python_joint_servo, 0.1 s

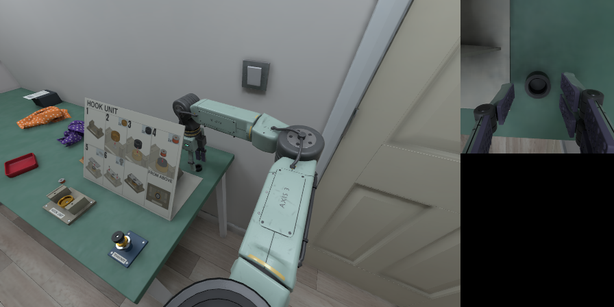R joints 43 98 -91 91 -81 89 -10, 776 30 824, 0 0 -100, 85 -52 0, 52. Torso joints 599. Base. Head -10 42. Camera 239 -14 1336, 74 -13 -66, -17 -99 0
arm.servo_j([0.744, 1.719, -1.584, 1.590, -1.422, 1.558, -0.178])
arm.gripper.move(0.052)
torso.move(0.599)
base.move(0.000, 0.000, 0.000)
head.move(-0.171, 0.727)

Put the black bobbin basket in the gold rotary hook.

arm.servo_j([0.744, 1.706, -1.597, 1.595, -1.435, 1.544, -0.175])
